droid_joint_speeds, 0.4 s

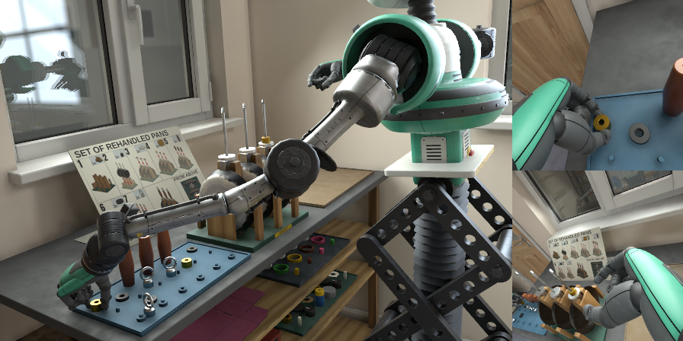R joints 76 105 -71 137 132 -25 31, 389 -182 383, 1 88 -47, 100 -2 0, 21, tips 14 22 125, 15 72 126, 6 43 74, -10 40 66, -22 39 59. L joints 29 45 19 37 63 -55 -30, 481 644 23, 12 -29 -95, -92 -39 0, 10, tips 15 -28 124, 16 -62 126, 6 -44 66, -10 -40 59, -21 -40 53. Torso joints 288. Base. Camera -275 1145 490, 55 -80 -25, -83 -56 -6

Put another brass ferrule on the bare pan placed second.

[0.00, 0.01, -0.01, 0.00, 0.01, 0.00, -0.01, 0.78, 0.000, 0.000, 0.000, 0.000, 0.000, 0.000, 0.000, 0.000, 0.000, 0.000, 0.000, 0.000, 0.000, 0.000, 0.000, -0.55, 0.02, 0.15, 0.97, -0.12, -0.20, 0.74, 1.00, 0.000, 0.000, 0.000, 0.000, 0.000, 0.000, 0.000, -0.003, -0.007, 0.000, 0.000, 0.000, 0.000, 0.000, 0.000, 0.000, 0.000, 0.000, 0.000]
